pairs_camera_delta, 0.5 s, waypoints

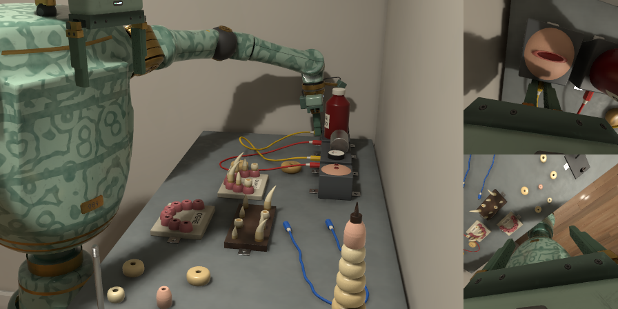R -189 -130 848, 0 94 34, -58 28 -77, 110. L 268 -74 1662, 15 94 31, -17 33 -93, 12. Base. Camera 542, 0 -94 -34

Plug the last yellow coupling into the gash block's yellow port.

R: position x=+0 y=+1 z=-1 rotation rx=+0.0 ry=+0.0 rz=-0.1 | L: position x=-1 y=-6 z=-8 rotation rx=-0.5 ry=+0.5 rz=+0.1 grip=+17 | base forward=+0 left=-1 turn_left=+0.1
